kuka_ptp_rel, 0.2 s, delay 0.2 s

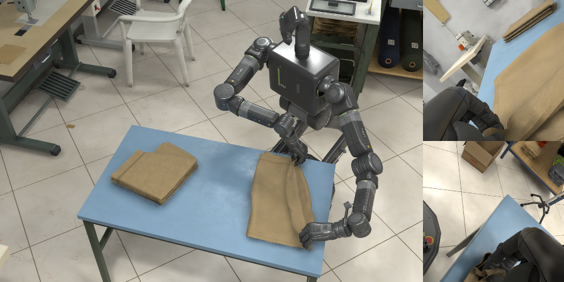R joints 87 -9 -93 96 86 -67 -24, 260 190 29, 12 -16 -98, -60 78 -20, 0, tips 13 47 121, 23 56 125, 2 58 125, -13 51 121, -28 53 110. L joints 43 55 -7 51 106 -79 -79, 548 510 31, 25 -27 -93, -63 68 -37, 0, tips 18 -45 122, 22 -58 126, 5 -54 124, -12 -49 122, -28 -51 109. Torso joints 171. Base. Camera 1492 1056 1565, -47 -54 -70, -75 66 -1

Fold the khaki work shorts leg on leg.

R: PTP_REL {A1 -1.42, A2 1.55, A3 0.52, A4 0.86, A5 -0.14, A6 1.85, A7 -0.65}
R: SET_thumb({thumb_x -3.4, thumb_y -31.6, thumb_z 14.6})
R: SET_index({index_x 1.9, index_y 17.8, index_z 7.1})
R: SET_middle({middle_x -0.3, middle_y 9.6, middle_z 3.7})
R: SET_ring({ring_x -0.2, ring_y 7.3, ring_z -0.4})
R: SET_little({little_x 0.0, little_y 4.8, little_z 0.0})
L: PTP_REL {A1 1.11, A2 1.31, A3 -3.56, A4 0.93, A5 -0.01, A6 0.94, A7 1.62}
L: SET_thumb({thumb_x -3.9, thumb_y 31.0, thumb_z 15.1})
L: SET_index({index_x 1.2, index_y -19.2, index_z 8.0})
L: SET_middle({middle_x -0.6, middle_y -11.0, middle_z 4.7})
L: SET_ring({ring_x 0.0, ring_y -6.3, ring_z 0.0})
L: SET_little({little_x -0.5, little_y -5.1, little_z 0.0})
